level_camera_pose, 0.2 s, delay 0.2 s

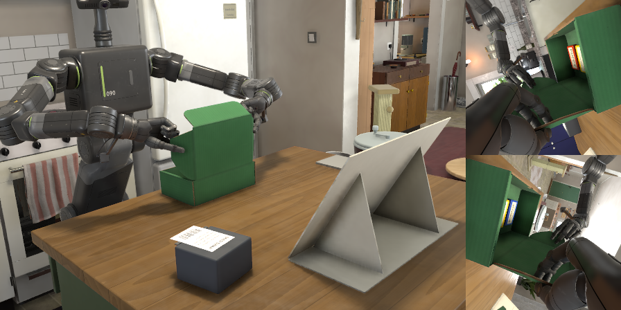R -156 350 1275, 87 42 -24, 27 0 96, 0, tips 15 42 122, 22 55 123, 8 58 124, -10 43 56, -22 42 51. L 47 352 1466, 18 42 -89, 98 0 20, 0, tips 13 -42 122, 23 -54 123, 1 -58 124, -10 -43 56, -22 -42 51. Base. Camera 521, -1 28 96, 100 4 0
R461588569587542476527500596000t500500500i500500500m500500500r500500500l500500500 L512588617518542411598500520000t500500500i500500500m500500500r500500500l500500500 B500500500

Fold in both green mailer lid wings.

R461588571580543457547501588000t505526487i498486494m497485492r500499500l501499500 L510588617537542417591500540000t505475487i498511495m504517490l501501501
